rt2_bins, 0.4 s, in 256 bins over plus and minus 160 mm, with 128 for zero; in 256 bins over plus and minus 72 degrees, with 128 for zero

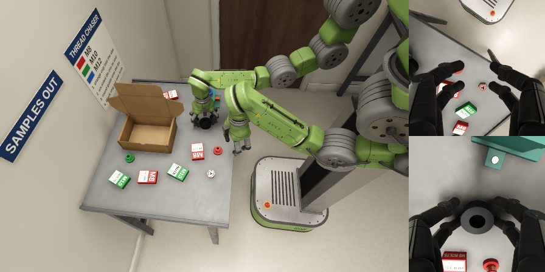R 525 -60 868, 0 0 -100, -96 -28 0, 50, tips 19 -33 147, 18 33 146, -18 34 147, -18 -33 146. L 380 115 985, 0 0 -100, -50 86 0, 38, tips 18 27 146, 18 -27 146, -18 -28 147, -18 28 147. Camera 394 525 1703, 13 -51 -85, -99 -13 -7

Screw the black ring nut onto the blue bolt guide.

0 126 136 128 128 128 128 146 128 128 128 128 128 128 128 128 128 128 127 128 128 128 128 128 128 128 179 128 128 128 128 128 128 128 128 128 128 128 128
